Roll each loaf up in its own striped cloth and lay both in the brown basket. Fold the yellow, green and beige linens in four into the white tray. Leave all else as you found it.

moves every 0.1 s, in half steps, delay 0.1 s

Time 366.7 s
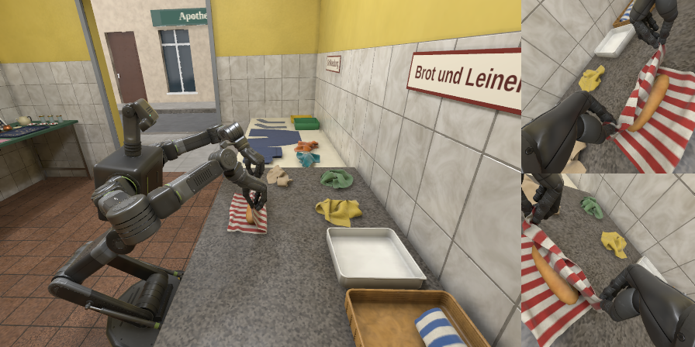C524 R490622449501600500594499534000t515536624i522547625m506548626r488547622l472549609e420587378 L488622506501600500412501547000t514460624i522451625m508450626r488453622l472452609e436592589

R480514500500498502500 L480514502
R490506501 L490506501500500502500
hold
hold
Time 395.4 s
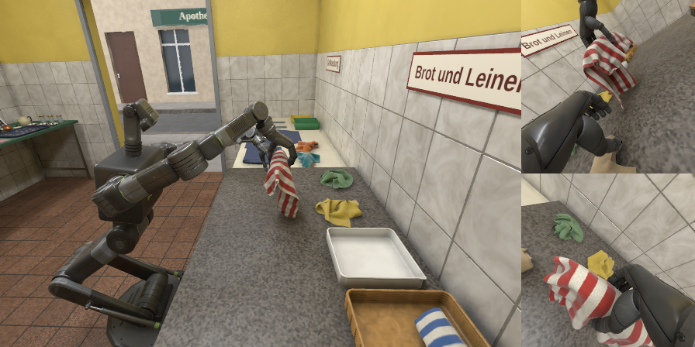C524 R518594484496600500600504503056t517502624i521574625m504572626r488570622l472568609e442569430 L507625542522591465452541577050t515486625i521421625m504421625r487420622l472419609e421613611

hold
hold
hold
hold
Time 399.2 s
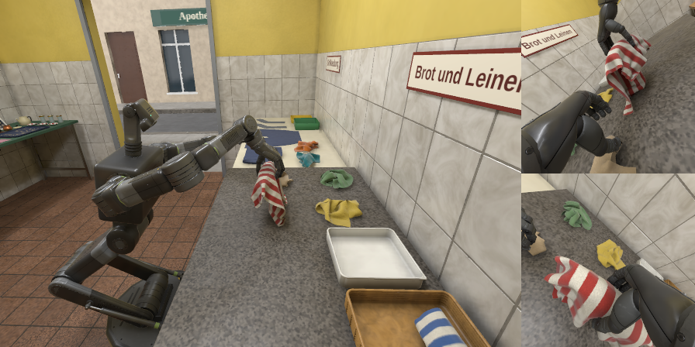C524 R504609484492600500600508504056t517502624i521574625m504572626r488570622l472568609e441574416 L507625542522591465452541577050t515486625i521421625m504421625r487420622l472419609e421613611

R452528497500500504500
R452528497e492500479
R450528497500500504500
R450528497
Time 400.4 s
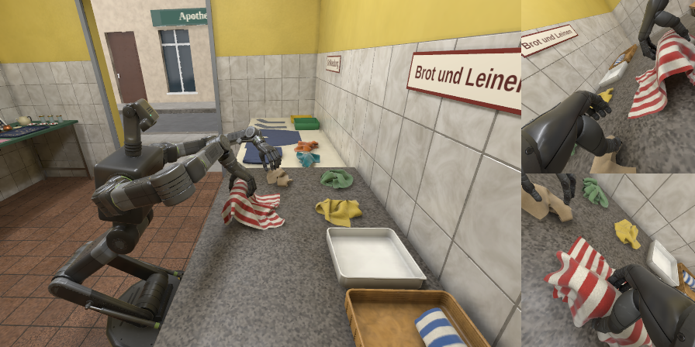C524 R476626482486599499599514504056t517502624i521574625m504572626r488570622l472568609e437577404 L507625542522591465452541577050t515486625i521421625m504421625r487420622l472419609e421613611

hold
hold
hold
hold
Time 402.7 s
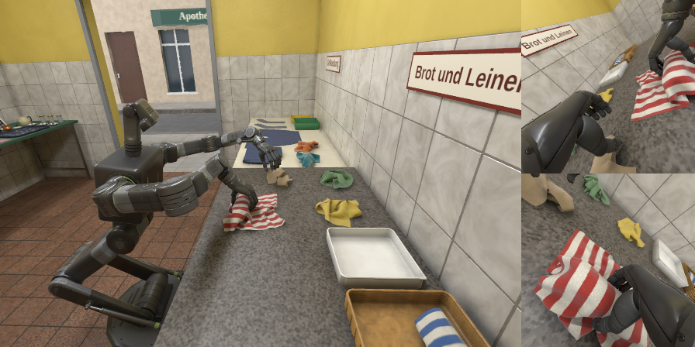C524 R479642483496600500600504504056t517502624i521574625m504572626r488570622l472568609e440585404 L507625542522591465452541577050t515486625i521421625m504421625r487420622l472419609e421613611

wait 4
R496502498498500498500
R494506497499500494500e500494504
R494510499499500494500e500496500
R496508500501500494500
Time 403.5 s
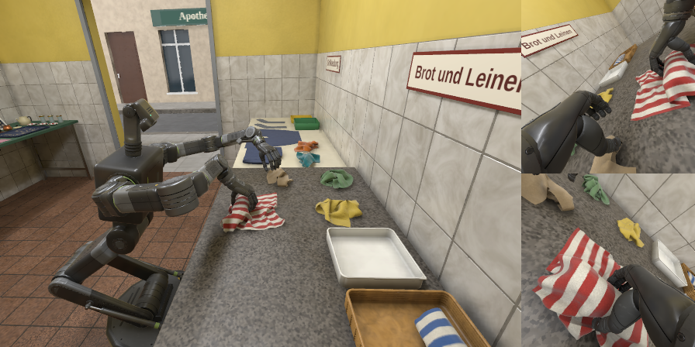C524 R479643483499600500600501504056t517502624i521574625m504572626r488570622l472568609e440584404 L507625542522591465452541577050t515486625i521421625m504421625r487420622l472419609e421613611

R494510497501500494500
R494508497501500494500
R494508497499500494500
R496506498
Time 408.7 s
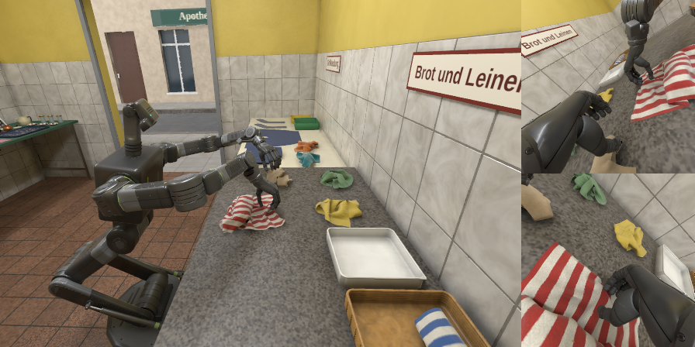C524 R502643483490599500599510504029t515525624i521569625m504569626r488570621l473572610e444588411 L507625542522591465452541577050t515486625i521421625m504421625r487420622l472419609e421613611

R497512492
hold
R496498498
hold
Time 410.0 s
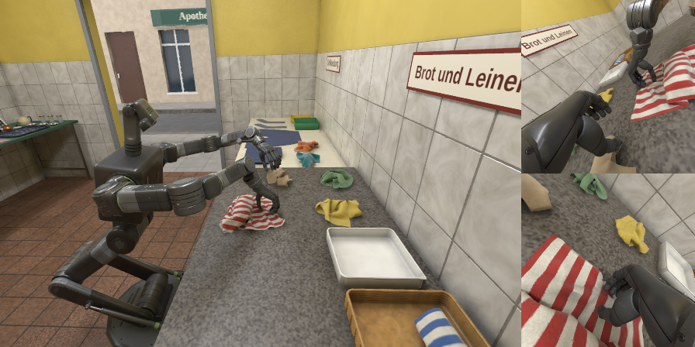C524 R502647481490600500599510504029t515525624i521569625m504569626r488570621l473572610e444589410 L507625542522591465452541577050t515486625i521421625m504421625r487420622l472419609e421613611

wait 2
R502502498
R508502499
R518502498
R526502499498500498500i500503501
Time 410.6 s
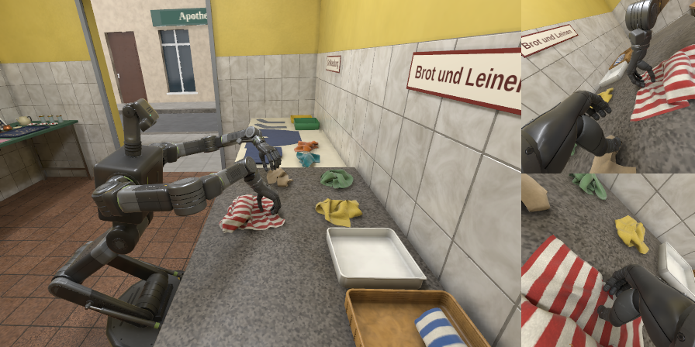C524 R504647481490600500599510504028t515525624i521567625m504569626r488570621l473572610e444590411 L507625542522591465452541577050t515486625i521421625m504421625r487420622l472419609e421613611

R530504499
R530504499i500504501
R530504499i500505501
R532506500500500498500i500506501m500501500
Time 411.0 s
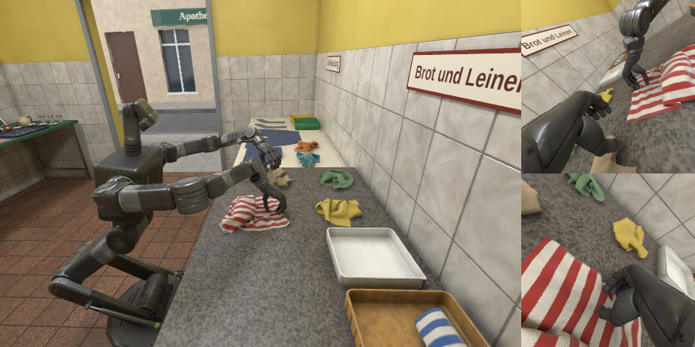C524 R511647482491600499600509504028t515524624i521566625m504569625r488570621l473572610e446591415 L507625542522591465452541577050t515486625i521421625m504421625r487420622l472419609e421613611

R532506500
R530506499i500507501
R526506499500500500500
R518506498i500507501
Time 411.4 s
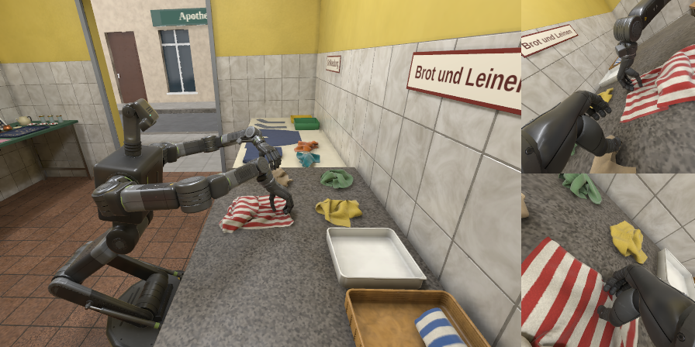C524 R517647482493600499600507504029t515524624i521568625m504569625r488570621l473572610e447592418 L507625542522591465452541577050t515486625i521421625m504421625r487420622l472419609e421613611

R510506497500500500500
Ri501507502
hold
hold
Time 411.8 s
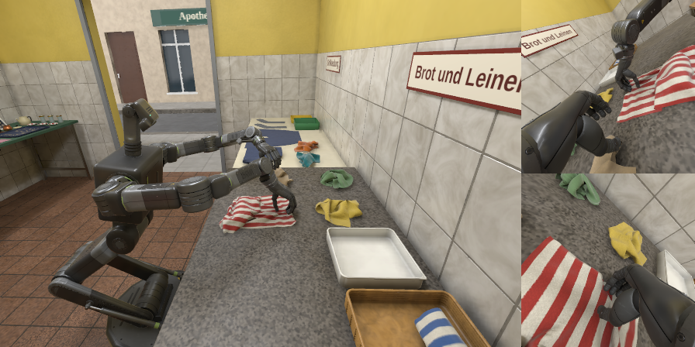C524 R519647482493600500600507503030t515524624i521569626m504569625r488570621l473572610e447592419 L507625542522591465452541577050t515486625i521421625m504421625r487420622l472419609e421613611

R498506500
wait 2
R498504498
hold
R504504498
R510504499500500500500i501506500
R518504498
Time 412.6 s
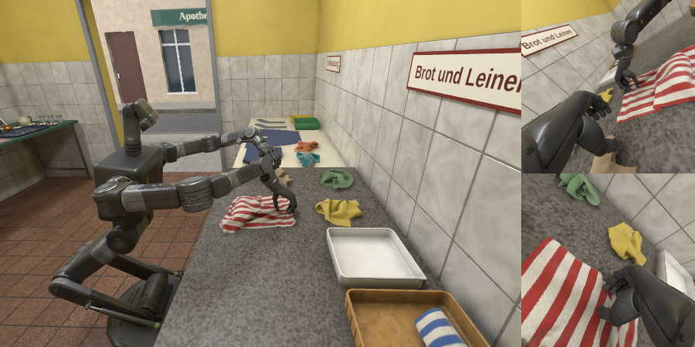C524 R520647482493600500600507503030t515524624i521570626m504569625r488570621l473572610e448593420 L507625542522591465452541577050t515486625i521421625m504421625r487420622l472419609e421613611

R525504497
R526502497500500500500
R526504497i500503501
R529504495
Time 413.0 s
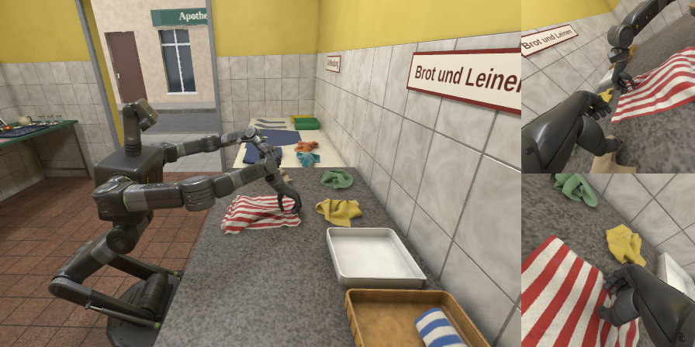C524 R526647482494600500600506503031t515524624i522572625m504569625r488570621l473572610e449594424 L507625542522591465452541577050t515486625i521421625m504421625r487420622l472419609e421613611

R526504497
R521504496500500498500i499503501
R514504498i499503501
Ri500502501
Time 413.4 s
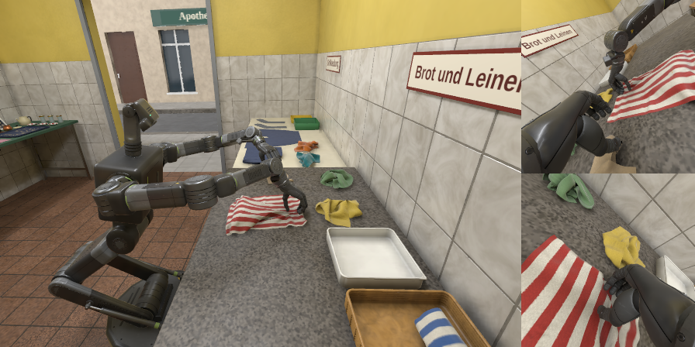C524 R531647482495600500600505504030t515525624i521570626m504569625r488570621l473572610e450595427 L507625542522591465452541577050t515486625i521421625m504421625r487420622l472419609e421613611

hold
R498504498i500503500
Ri500503500
hold
R498504498
R502504496
R508504497
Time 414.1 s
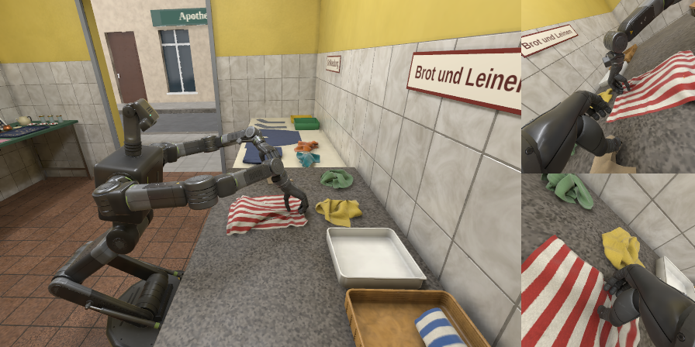C524 R532647482495600500600505504030t515525624i521569625m504569625r488570621l473572610e450595428 L507625542522591465452541577050t515486625i521421625m504421625r487420622l472419609e421613611

R514504498
R518504498i501503501
R518504498500500500500
R519504496500500498500
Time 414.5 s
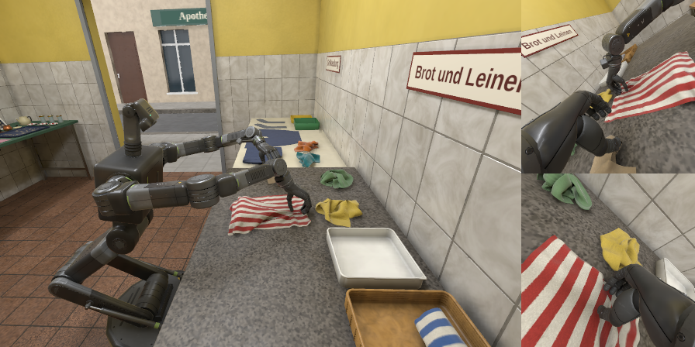C524 R536647481495600500600505503029t515525624i521569625m504569625r488570621l473572610e450597432 L507625542522591465452541577050t515486625i521421625m504421625r487420622l472419609e421613611

R514504498
R510504497
hold
hold
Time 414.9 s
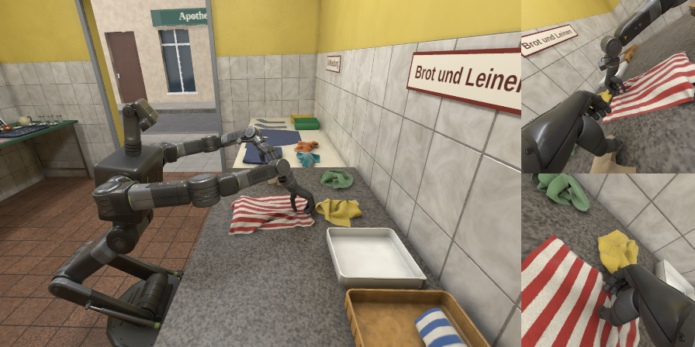C524 R539647481496600500600504504029t515525624i521568625m504569625r488570621l473572610e451597435 L507625542522591465452541577050t515486625i521421625m504421625r487420622l472419609e421613611

Ri500505501
hold
R498496498500500500500t500497500i500508501m500503500r500503500l500503500
R498482498t500491500i500515500m500508500r500508500l500509500
R494464499t500486500i499521499m500513500r500513500l500511500
R480442500500498498500t500483500i499520498m500516500r500514500l500513500
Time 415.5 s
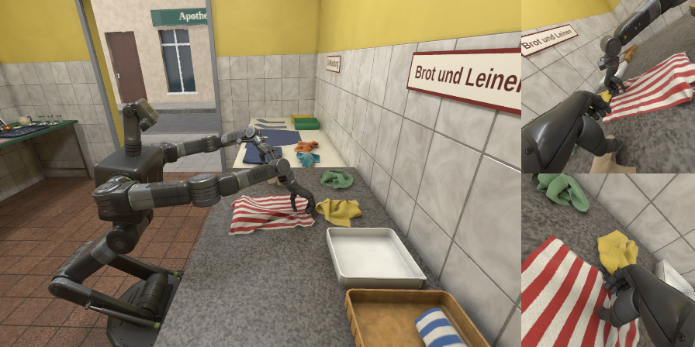C524 R539645481496600500600504504042t515519624i521579626m504575625r488575622l473578610e450596435 L507625542521591465452541577050t515486625i521421625m504421625r487420622l472419609e421613611

R462432500t500483500i500513499m500517500r500517500l500513498
R444436500500500496500t500488500i500505500l500509498
R431450503l500507497
R421464501500500498500i500499501
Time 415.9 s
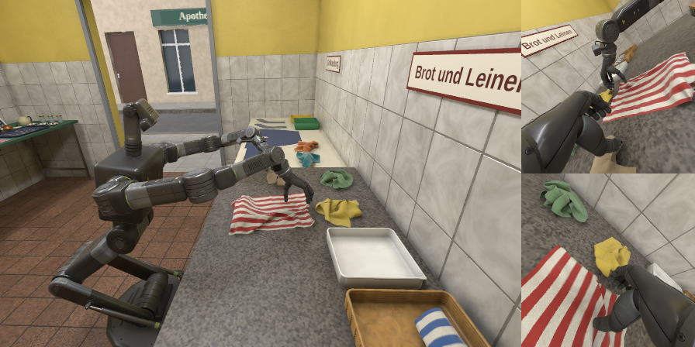C524 R530632482499600500600501504078t515501624i521595625m504593626r488593622l473591608e448587424 L507625542522591465452541577050t515486625i521421625m504421625r487420622l472419609e421613611

R417472503r500501500
R413484503l499503499
R411492502502500500500
R413496501500500498500
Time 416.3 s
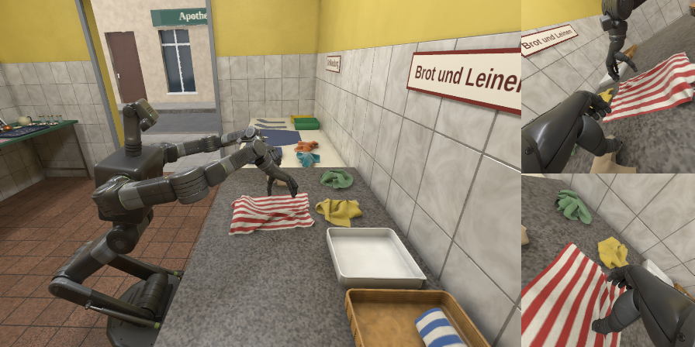C524 R513628482500600500600500504080t515499624i521595626m504594626r488595622l473594607e443582413 L507625542522591465452541577050t515486625i521421625m504421625r487420622l472419609e421613611

R413498501
R413500503
R413502501
R419504501
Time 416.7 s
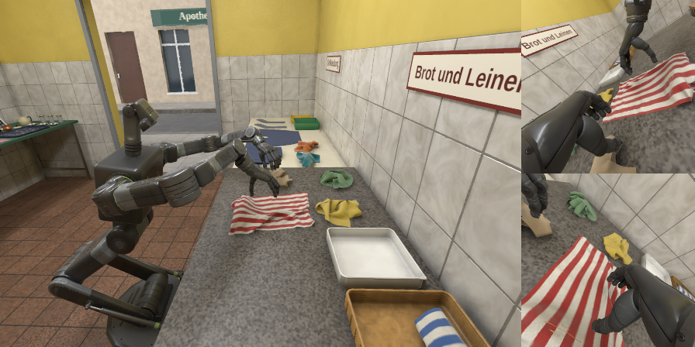C524 R494628483501600500600499504080t515499624i521594626m504594626r488595622l472596607e439579406 L507625542522591465452541577050t515486625i521421625m504421625r487420622l472419609e421613611

R430504500500500500500
R446502500
R460500500e493490493
R478500500
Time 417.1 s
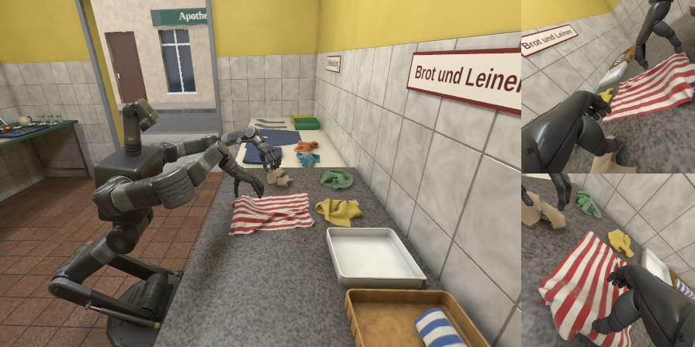C524 R481628483502600500600498504080t515499624i521594626m504594626r488595622l472596607e438578404 L507625542522591465452541577050t515486625i521421625m504421625r487420622l472419609e421613611

hold
hold
R498498498
R496500498t500497500i500503500m500503500r500503500l500503499
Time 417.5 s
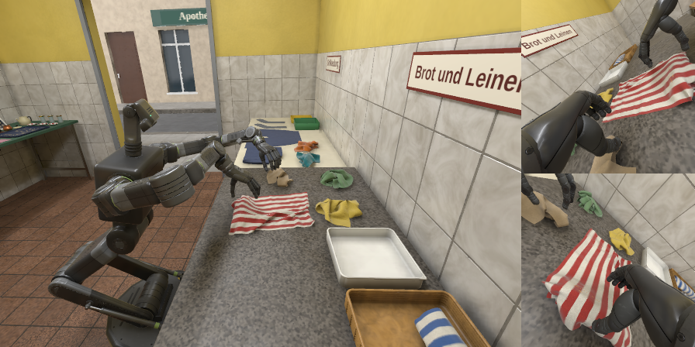C524 R479629483501600500600499504080t515499624i521594626m504594626r488595622l472596607e437577404 L507625542522591465452541578050t515486625i521421625m504421625r487420622l472419609e421613611

R492510497502502500500t500495500i500505500m500505500r500505500l500504498
R486520498502504500500
R482524498500504500500
R484522498500504498500
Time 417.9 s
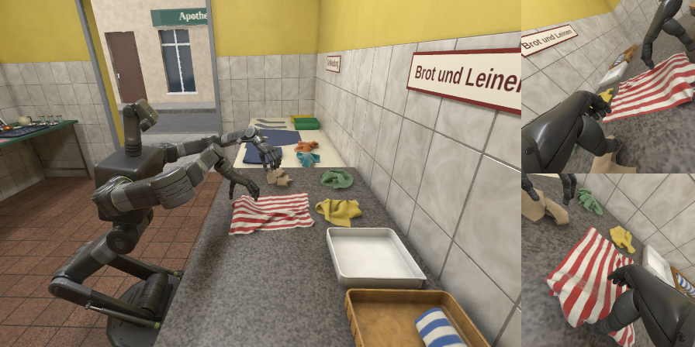C524 R477632483501600500600499502089t515494624i521600626m503599626r488599622l473598606e438579404 L507625542522591465452541578050t515486625i521421625m504421625r487420622l472419609e421613611

R490512499
R494502497500502500500
R496498498
hold
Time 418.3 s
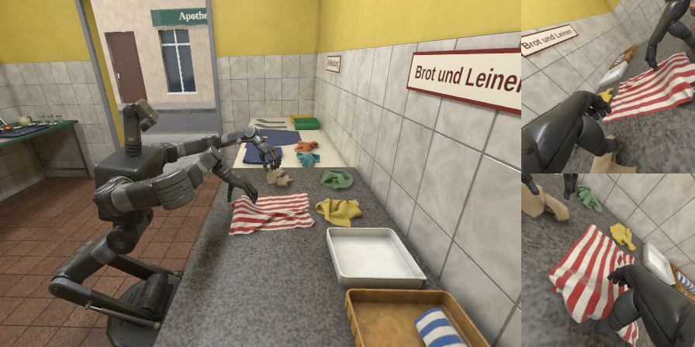C524 R476634483502600500600498500090t515494624i521600626m503599626r488600622l473598606e438579404 L507625542522591465452541577050t515486625i521421625m504421625r487420622l472419609e421613611

hold
R498504498
R498508500
R498510500
R498510498
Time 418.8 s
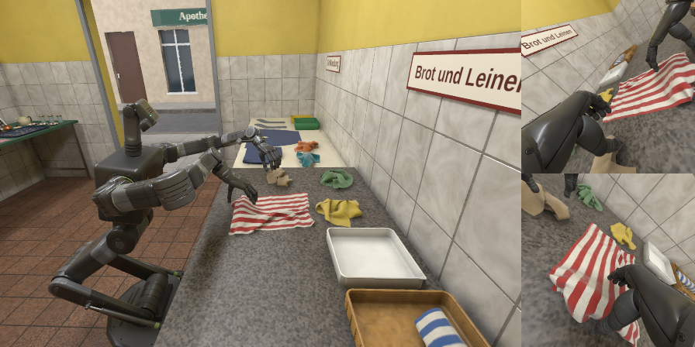C524 R476636483502600500600498500090t515494624i521600626m503599626r488600622l473598606e438580404 L507625542522591465452541577050t515486625i521421625m504421625r487420622l472419609e421613611

R498510498
R498510498
R498510500
R498510500
